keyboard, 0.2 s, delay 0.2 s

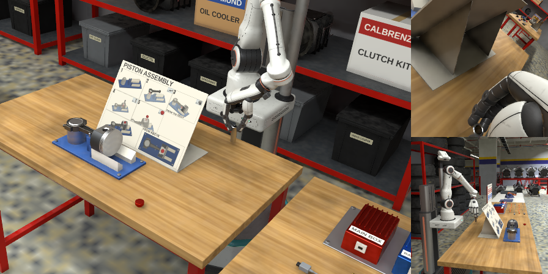R 204 933 1699, 0 100 0, -94 0 34, 13, tips 22 49 176, 34 82 178, 9 84 178, -14 57 87, -30 57 78. Camera 1009, 5 50 86, 100 -9 0

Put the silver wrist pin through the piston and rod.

> a6 r50 s2 q1 x12 thumb 0 5 -2 index -1 -2 0 middle 0 -2 -1 ring 0 0 -1 little 0 1 -2
